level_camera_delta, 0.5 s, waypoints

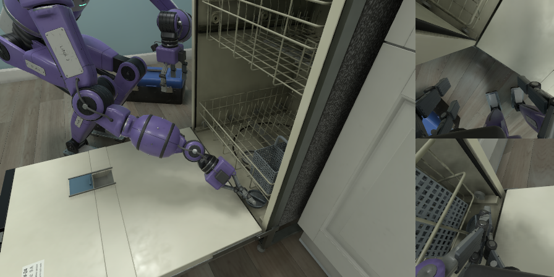R 168 660 522, 78 55 -31, -63 63 -45, 0. L -133 471 960, 0 100 0, -33 0 -94, 128. Camera 855, 3 62 79, 100 -4 0

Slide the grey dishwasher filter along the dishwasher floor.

R462501581502500504500 L500500500
